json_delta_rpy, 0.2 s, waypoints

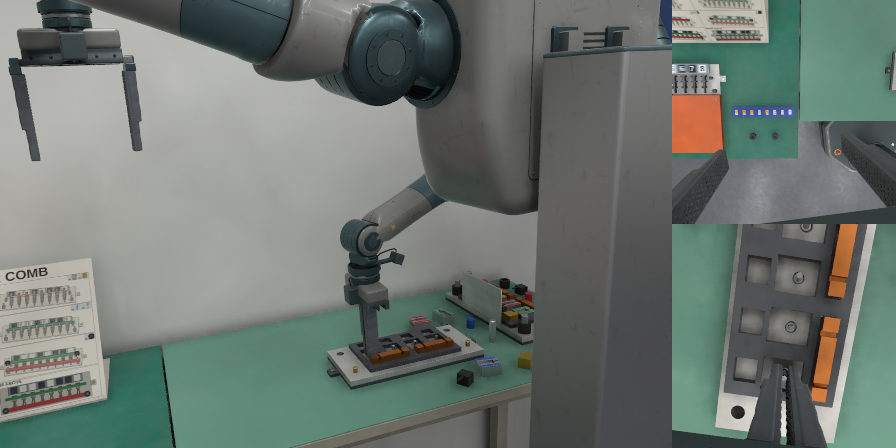R 446 25 38, 0 -5 -100, -99 14 -1, 6. L 400 529 535, 0 0 -100, 0 -100 0, 128. Base. Camera -500 593 608, 86 -45 -25, -48 -88 -5

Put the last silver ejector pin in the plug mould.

{"right": {"position": {"x": -0.5, "y": 0.4, "z": -0.9}, "grip": 0.16}, "left": {"position": {"x": 0.0, "y": 0.0, "z": -0.1}}, "base": {"forward": 0.0, "left": 0.1, "turn_left": 0.0}}
